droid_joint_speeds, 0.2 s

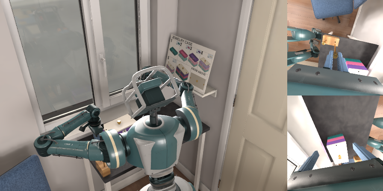R joints 94 32 -81 63 -77 95 113, 574 -186 260, -5 27 -96, -98 -18 0, 110. L joints 90 62 -79 133 98 -99 -11, 323 219 225, 0 1 -100, 99 12 0, 15. Torso joints 348. Base. Camera -859 457 1240, 78 -36 -52, -43 -90 -2

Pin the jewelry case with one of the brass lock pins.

[-0.01, 0.00, 0.00, 0.00, 0.00, -0.01, -0.01, 0.00, 0.00, 0.00, 0.00, 0.00, -0.01, 0.00, 0.00, 1.00, 0.012, 0.000, 0.000, 0.00]
